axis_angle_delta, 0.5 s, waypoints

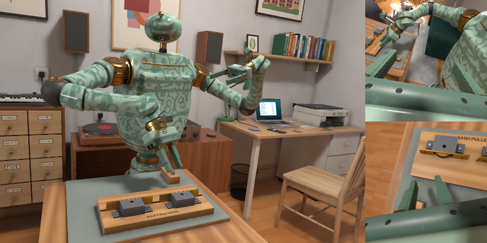R 532 -248 95, 60 12 -79, 15 -99 -3, 34. L 378 91 359, -24 -91 -33, -97 22 10, 110. Camera 1118 -725 403, -74 63 -21, 63 77 8

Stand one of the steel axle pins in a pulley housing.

right position: -6.5 3.5 -0.2; rotation: 0.06 -0.36 0.93 28.7
left position: 0.0 0.0 0.0
